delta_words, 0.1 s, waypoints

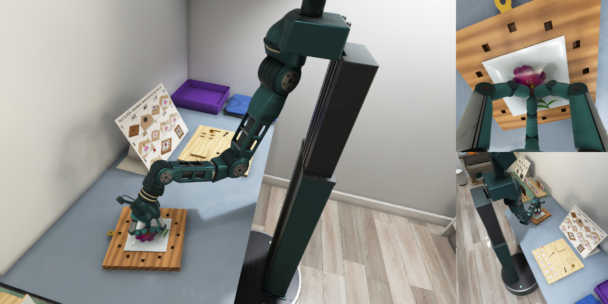R -207 811 591, -1 100 0, 71 0 70, 10, tips 0 -13 136, 11 7 136, -12 7 136. Base. Camera 857, 5 60 80, 100 -9 0

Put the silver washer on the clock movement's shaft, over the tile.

R down 21 away 1 cw 1 close 10t500503498i495497497m504498498
